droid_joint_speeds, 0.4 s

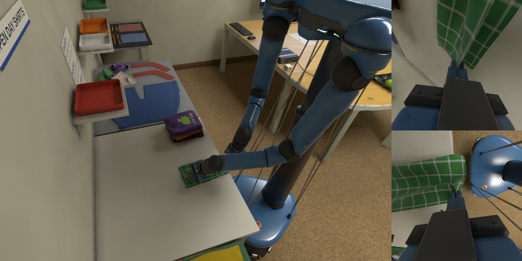R joints -49 -9 98 -10 -90 133, 303 -19 53, 12 -13 -98, -99 -11 -11, 2. L joints -16 7 74 24 -54 -161, 537 10 57, 36 -45 -82, -13 84 -52, 6. Torso joints 796. Base. Camera 752 678 1023, -24 -69 -68, -95 31 3

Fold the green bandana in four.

[-0.09, 0.14, -0.33, -0.03, 0.08, 0.11, 1.00, 0.08, 0.03, -0.24, 0.16, 0.16, -0.19, 1.00, 0.000, 0.000, 0.000, 0.000]
